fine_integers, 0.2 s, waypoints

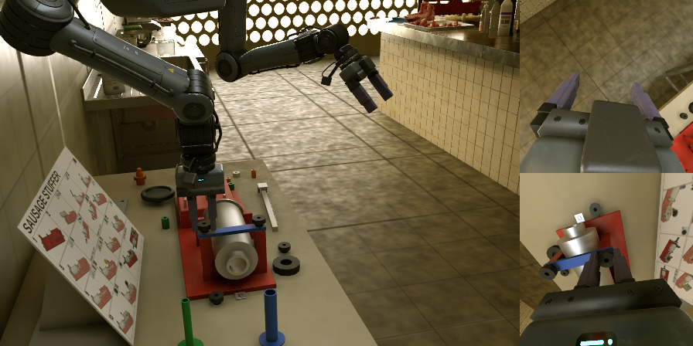R 323 -312 146, 0 0 -100, -77 -64 0, 27. L 467 275 288, 64 6 -77, -3 -99 -10, 94. Base. Camera 976 -1061 643, -52 77 -37, 84 55 -4
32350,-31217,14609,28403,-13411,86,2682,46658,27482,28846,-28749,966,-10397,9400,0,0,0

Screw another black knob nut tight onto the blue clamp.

32281,-31093,14713,24457,-19826,54,1580,46628,27498,28834,-28750,964,-10393,9400,-6,8,-1
